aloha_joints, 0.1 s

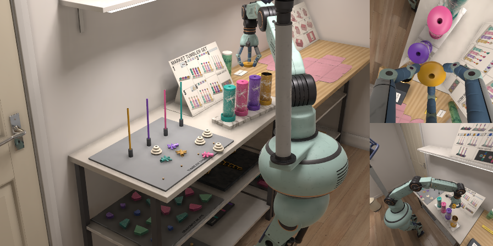R joints 46 50 52 4 80 -42, 445 -454 249, -6 6 -100, 99 -8 -7, 51, tips 0 -33 146, 29 18 146, -28 17 146. Torso joints 312. Base. Camera -680 1596 1057, 53 -72 -44, -80 -59 0
[0.799, 0.866, 0.912, 0.065, 1.393, -0.733, 0.36, 0.000, -0.033, 0.146, 0.029, 0.018, 0.146, -0.028, 0.017, 0.146, 0.312, 0.000, 0.000, 0.000]

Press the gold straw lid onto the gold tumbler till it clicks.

[0.896, 0.867, 0.921, 0.069, 1.346, -0.708, 0.25, 0.000, -0.009, 0.137, -0.001, 0.000, 0.131, 0.001, -0.001, 0.130, 0.312, 0.000, 0.000, 0.000]
